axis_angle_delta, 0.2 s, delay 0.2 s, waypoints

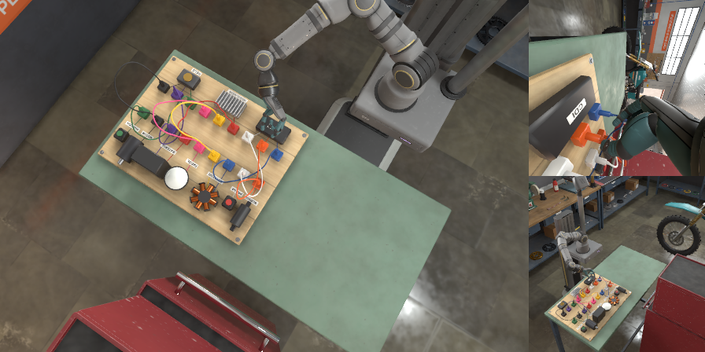R 428 -287 76, 72 -2 -69, 12 99 9, 17, tips 13 19 104, 13 60 105, 6 37 62. Base. Camera 787 -82 1159, -20 -12 -97, -53 85 0

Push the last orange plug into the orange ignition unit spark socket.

position: -0.6 0.0 0.5; rotation: 0.81 0.11 0.58 0.2; gripper: 1.7; thumb: 0.0 0.0 0.0; index: 0.0 0.0 0.0; middle: 0.0 0.0 0.0
base: 0.0 0.0 0.0
